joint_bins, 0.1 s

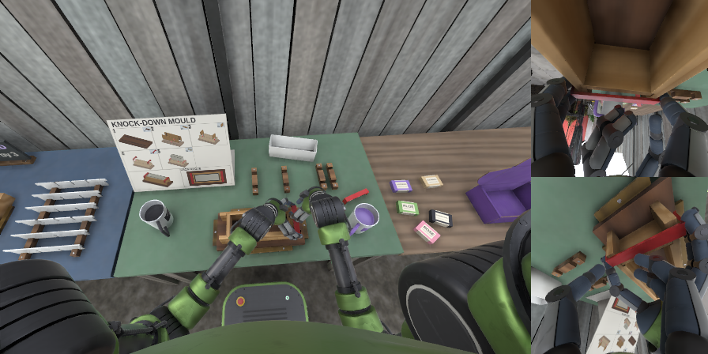R joints -9 -22 128 -10 -62 -134, 415 -142 942, 17 33 -93, -89 46 0, 40, tips 0 -29 146, 12 29 147, -12 28 146. L joints -42 -10 107 -6 -43 -119, 385 -132 908, 0 -64 -77, 100 1 -1, 109, tips 0 60 146, 12 -67 146, -12 -66 146. Torso joints 714. Base. Camera 100 -5 1704, 51 -3 -86, -7 -100 0

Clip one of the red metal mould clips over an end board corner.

128 127 124 128 133 129 82 128 128 128 128 128 128 128 128 128 128 128 127 128 129 128 190 128 128 128 128 128 128 128 128 128 128 128 128 128
